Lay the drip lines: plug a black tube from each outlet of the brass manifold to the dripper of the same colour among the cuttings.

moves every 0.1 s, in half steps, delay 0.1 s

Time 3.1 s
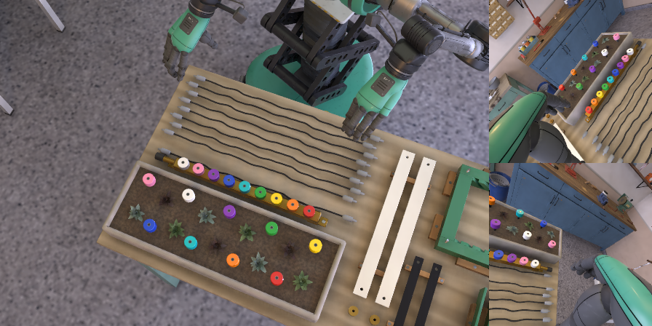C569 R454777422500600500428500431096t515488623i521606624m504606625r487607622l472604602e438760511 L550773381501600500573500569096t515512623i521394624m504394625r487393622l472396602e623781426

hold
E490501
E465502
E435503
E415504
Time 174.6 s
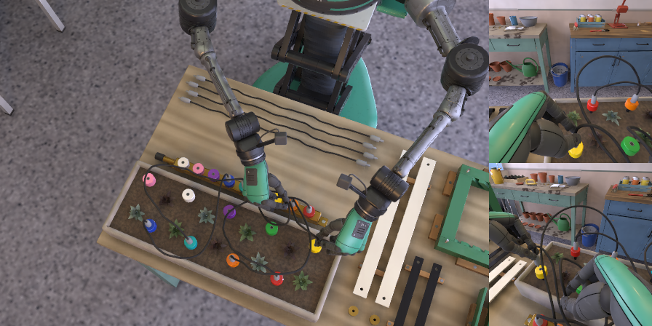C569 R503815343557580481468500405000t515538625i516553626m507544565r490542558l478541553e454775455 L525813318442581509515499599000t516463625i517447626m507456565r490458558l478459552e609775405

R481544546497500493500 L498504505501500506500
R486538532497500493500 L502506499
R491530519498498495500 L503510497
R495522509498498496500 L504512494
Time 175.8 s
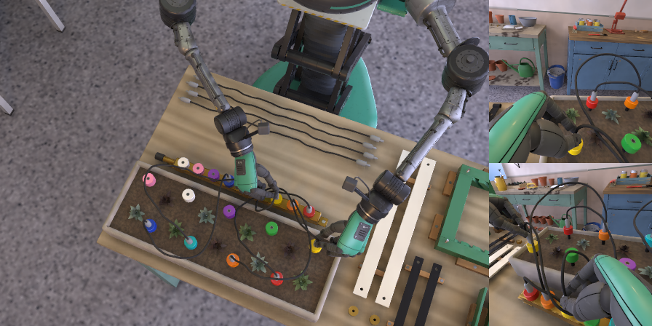C569 R498830354562575478469498405000t516537625i517553626m507545565r490542558l479541552e441781464 L526818318437577508515501599000t516463625i517447626m507456565r490458558l478459553e610778406

Rm500499502 Lm500500502r500501502
Rr500499502l500499501
Rm500500502l501499502
R501524497 L501532497
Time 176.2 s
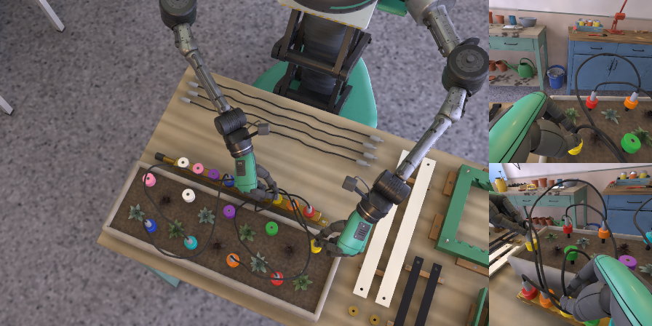C569 R498832354562575477468497405000t516537625i517553626m507544567r490542559l478541553e441782464 L526818318437577508515501599000t516463625i517447626m507456568r490459560l479460555e610778406

R501526497r500500501 L500538496
R500530496m500500501 L500546496
R500532496 L501552497
R500534496 L501556497
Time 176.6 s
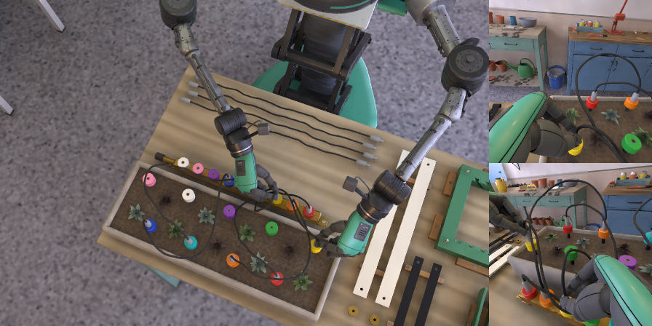C569 R498832354562575477468497405000t516537625i517553626m507544568r490541561l479540555e441782463 L526818318436577508515502599000t517463625i517447626m507456568r490459561l479460555e610779405

R500536496 L500554496
R501532497 L501546497
R501516497 L501524497
R500502496 L501502497
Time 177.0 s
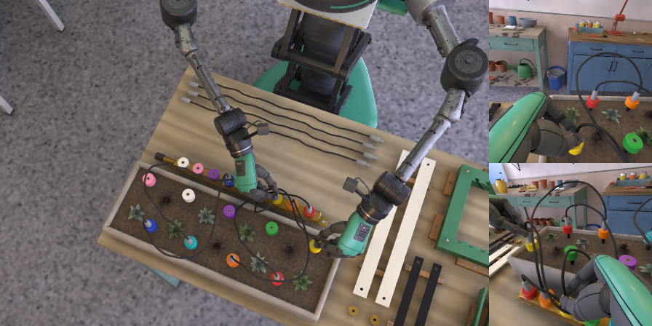C569 R498832354563574476468497405000t517538625i517554626m507544569r490541561l479540555e441783463 L526819318436576508515502599000t519463625i517447626m507456568r490459561l479460555e610779405

R500498496 L502498499
L502498499
R500500500 Lm500500501l500500501
hold
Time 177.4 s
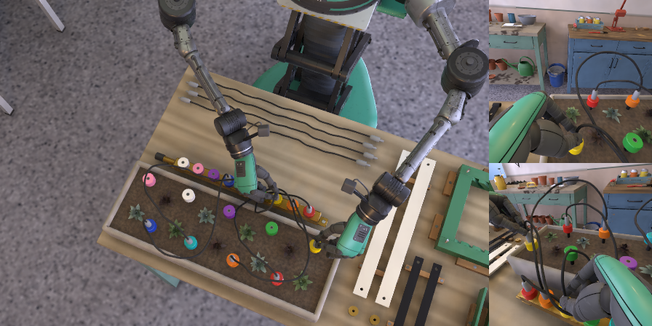C569 R498831353562575478469498405000t516537625i517553626m507544569r490541561l479540555e441782464 L526819318438578510515500599000t518463625i517448626m507456568r490459561l479460555e610778405

hold
Rt499506498i500495498m500500501r500499501l500500501 Lt497493497i500505498m500501501r500500502l501500501
Rt499500499i500502499m500500504r500499503l500499502 Lt497500499i500497500m500501504l501501502
Rt499496500i499507500m500500505r500498503l500499504 Lt497504499i499490500m500500505r500500502l500501504
Rt499495500i499508500r500499503 Lt497504499i498488500r500500502l500501502
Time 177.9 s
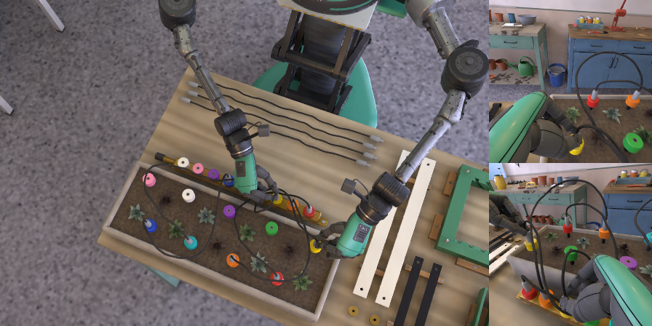C569 R498831353562576478469498405000t516536625i516555625m507544571r490540563l479539557e441782464 L526819318438578509515500599000t517465625i516447626m507457571r490459562l479461557e610778405

Rt499496500r500500502 Li499492498r500500502l500500502
Li500497499r500500502
Rt500500499r500501501
Rt500501500i500500499 Li500501501r500501501
R495492502i500499500 L504492500r500501501
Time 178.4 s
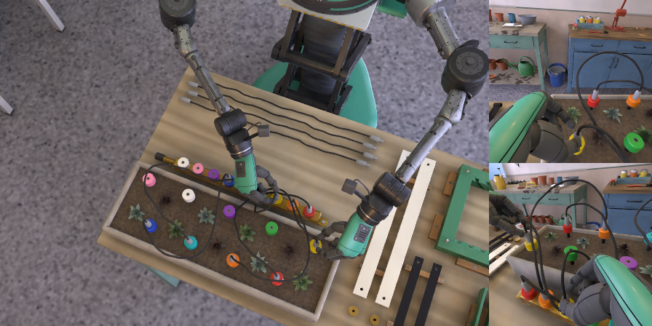C569 R497831353562576478469498405006t515532624i515562626m507544574r490540565l479539559e441782464 L526819318438578509515500599006t515468624i516438625m507456574r490459565l478461560e610778405

R485480506 L513482499
R468460512e478478519 L525462498
R453444517e469474529 L535444495
R443430521e467472534 L541426495500500496500
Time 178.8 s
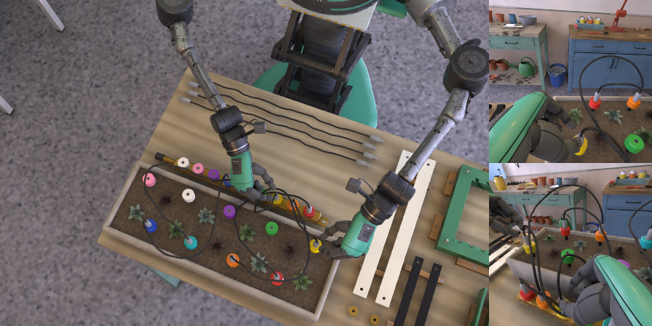C569 R494827354562575478468498405005t515533624i515561626m507544574r490540566l479539559e438779466 L529815317438578510515500599006t515468624i516439626m507456574r490460566l478461560e612777406

R438420523t500503500i501496500 L540416496499502494500t500499501i500504500
R434416525t500505500i501494500 L535410495499502492500t500496501i500506500
R433420525502500499500t500505500i501494500 L533412496498502490500i501507500
R434420523t500505500i501494500 L527422501494502487500t500494500i501507500e499460507
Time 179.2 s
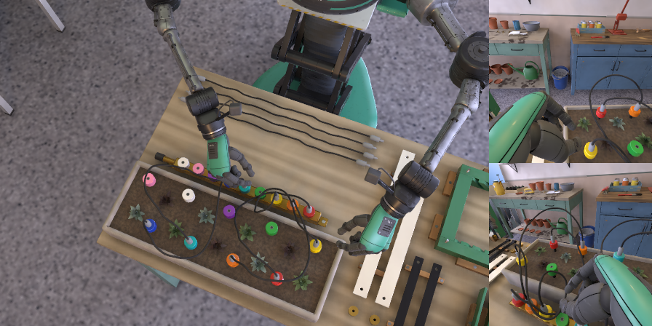C569 R481810359562576478468498405001t515535625i516558626m507544574r490540566l479539559e431774474 L538797316441580510516500599003t515467625i516442626m507456574r490460566l478461560e614771407

R439424525501500502500t500505500i501495500 L520440511491500484500t500493499i501505499
R453434532500500509500t500505500i500496499 L512464523489500481500t500494499
R468448541500502515500t500504498i500494498 L506486534486500478500t500497499i500504499
R485468550500504524500t500505498i500493498m500500498r500500498l500500499e483460545 L503502540484502474500t500495499i500502500m500500499r500500499l501500499
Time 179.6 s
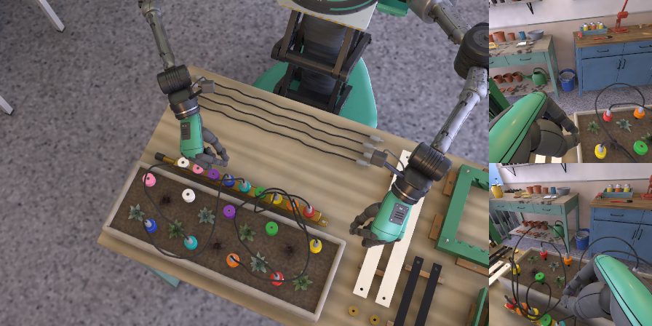C569 R468794365560577478468498405000t515540625i517552626m507544574r490540566l479539559e426770481 L542785318451587505516504599000t515461625i517450625m507456574r490460566l478461560e615763409

R502484558498504529500i501494498m500500497r500500497l500500498 L498512545483502472500
R510494563497502534500m500500497r500500497l501500497 L496516545481500471500t501493498i501504498m500500497r500499498l500499498
R509504564501502537500m500500497r500500497 L496518545481500471500t501494499i501503499r500499498
R502512558505504535500r500501498l500501498 L493516544483502471500t501497499i500501500
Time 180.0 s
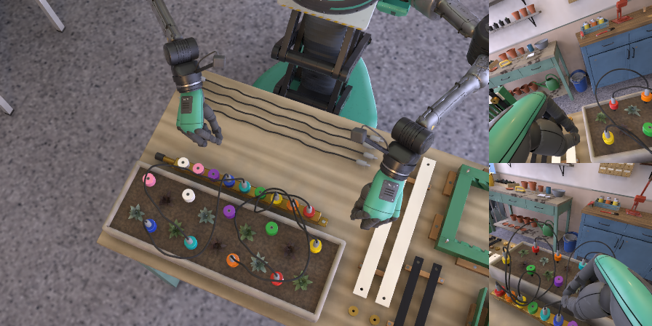C569 R466790377542587475467489406000t515540624i517551625m507544571r490540563l479539557e422762491 L543787327470595493518513597000t515461625i517450625m507456573r490460565l479461558e622761413

R495522553508504534500m500500498 L493518544483502471500i499499500m500500501r500500501l501500500
R489532549513504534500 L496520545483500472500i500499500m500500502l501501501
R483538547517504534500t501504499r500500499e502482510 L496518545483500472500t500495499i500502500e503486507
R480542544519504533500 L496520545484500470500t500496499i501500500
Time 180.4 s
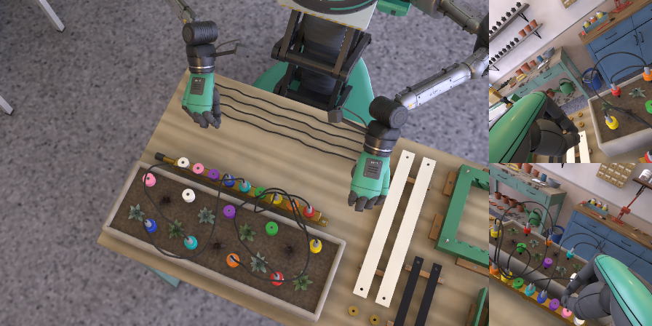C569 R464795390517596479467485407000t515540624i517551625m507544569r490541561l478540555e421759497 L543791336490597480523522595000t515461625i517450625m507456572r490459565l479460558e625760415

R478544545519504533500i501496499 L499524546484500470500t501493498i501503499
R478544545519504533500 L501532548489502470500t501494498i501505498m500500498r500500498l500499498
R478544545519504533500t500504498 L505542550493502470500m500500497r500500497
R480544544519504533500 L510550552497500469500m500500497l500500498
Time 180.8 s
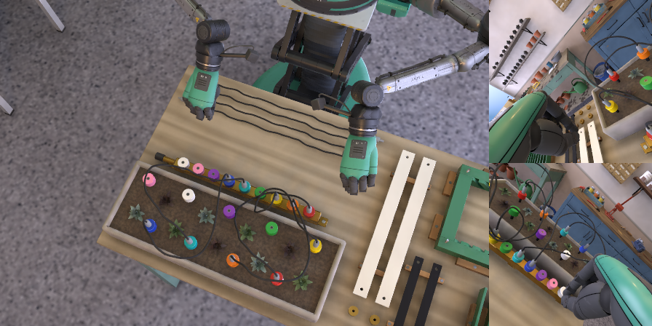C569 R459805400492599492467490406000t515540624i517551626m507544568r490541561l478540555e422757497 L543796346512594469529527592000t515459624i517448626m507456573r490459564l479461558e625758416

R480544544519504533500e507488490 L513558553501500467500m500500497r500499498l500500498
R477546543517504534500 L513562553503500466500
R477546543516504532500t500504499 L513562555503500466500t501496499i501504499e475494489
R478548545518506531500t500501499i500500499m500500501r500500501l501500501 L513564555503500466500t500499499i500501500m500500501r500500501l500500501e470494487
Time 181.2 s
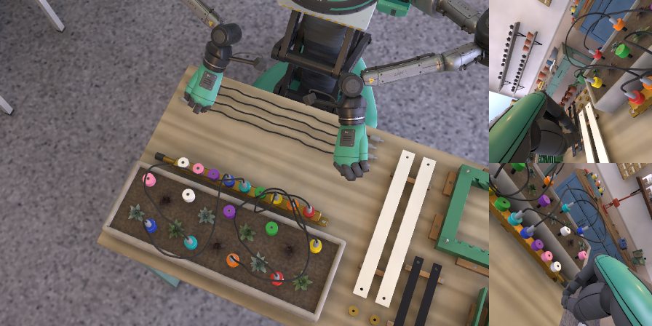C569 R453815410467594506466494406000t515540624i517551625m507544568r490541561l478540555e423755495 L547808357534588467535521591000t515459624i517448625m507456569r490459561l478460555e622758414

R478546545519506533500t500495500i499507501m500500504r500499503l501499502 L513562553501500467500t500506499i499494500m500501504r500501503l500500502e467498484
R478546545517504534500t500492500i498512501m500500506r500498503l500499504 L513562555501500467500t500510500i498490500m500500505r500502504l500500503e459502481
R478546545517504534500i498514501r500499503l500499503 L513562555501500467500m500500504r500501503e452502480
R478548545516504532500i499509499 L513566555501500467500r500500502
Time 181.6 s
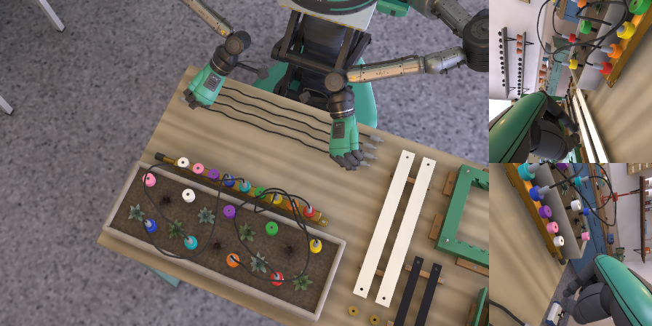C569 R447825420446582519463498407000t515535624i517553626m507544572r490540563l479539557e425755491 L551821369554577468539511591000t515464624i516443626m507457572r490460564l478460557e615757411

R477552543516504532500t500499500i500504498r500500502 L514568553501500467500t500501500l501500501
R479552538515504528500r500501501 L510564543500502471500
R485550531512502523500e518518461 L508556534499502478500
R489540520507502516500 L506542524498500486500l500501501
